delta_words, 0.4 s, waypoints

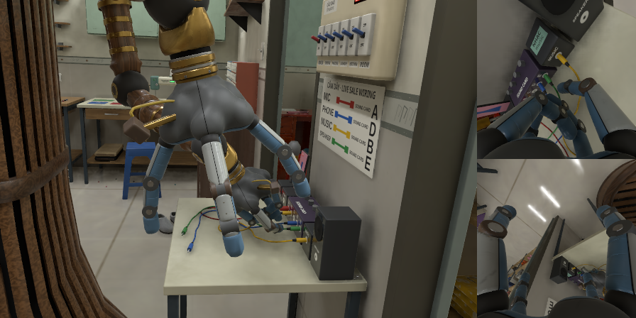R -8 201 488, 25 97 3, -10 0 100, 195, tips 0 -110 179, 109 0 179, 0 109 179, -109 0 179. L 119 405 875, 63 75 21, 4 24 -97, 23, tips 0 16 176, -26 0 110, 0 -27 179, 15 0 140. Base. Camera 1248, 1 26 96, 100 -4 0

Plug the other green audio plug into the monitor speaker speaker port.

R right 0 tipaway 0t500500500i500500500m500500500r500500500 L left 59 up 54 away 24 tipnear 11 cw 19 tipleft 15 open 1t500500500i501500503m500500500r507500488 B500500500
